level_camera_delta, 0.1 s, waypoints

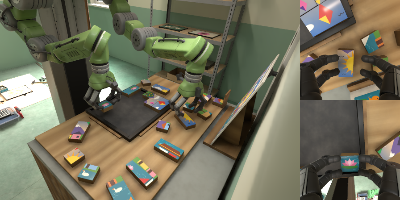R -157 415 576, 1 100 -1, -70 0 -71, 38, tips 18 -27 130, 18 26 130, -18 26 130, -18 -26 130. L 167 428 570, 0 100 1, 91 0 42, 48, tips 18 32 131, 18 -32 130, -18 -32 130, -18 32 130. Base. Camera 1323, 3 55 83, 100 -5 0

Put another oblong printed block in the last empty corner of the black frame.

R464505515502488501486t500505499i500492497m500492497r500508497 L496506480499499500500t500499500i500500500m500500500r500500500 B499500500
